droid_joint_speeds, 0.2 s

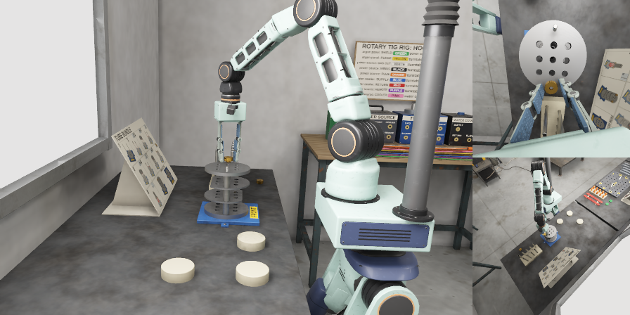R joints 50 21 6 104 -3 55 -152, 362 -334 1042, 0 0 -100, 95 32 0, 39. Torso joints 397. Base. Camera 326 1034 1360, 1 -97 -23, -100 -2 4

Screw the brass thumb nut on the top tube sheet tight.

[0.00, -0.01, 0.01, 0.01, -0.01, 0.00, -0.05, 0.72, 0.000, 0.000, 0.000, 0.00]
